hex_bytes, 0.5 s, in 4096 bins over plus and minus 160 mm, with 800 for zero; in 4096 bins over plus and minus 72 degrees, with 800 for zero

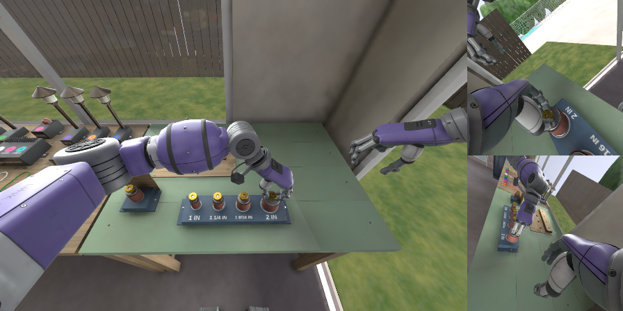R 347 308 248, 0 100 0, -82 0 57, 50, tips 14 15 124, 24 79 125, 7 79 125, -10 40 66. L 119 431 228, 0 100 0, -99 0 17, 16, tips 19 -31 124, 24 -63 125, 6 -60 124, -10 -43 56. Base. Head 0 48. Camera 526, 0 74 67, 100 0 0

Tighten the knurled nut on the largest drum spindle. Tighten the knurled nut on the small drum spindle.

8008008008008008007C58008008008008008008008008008008008007E681480D8007FD7F4FDE82688584080B7C28127FD7D8810800800800800800800800800
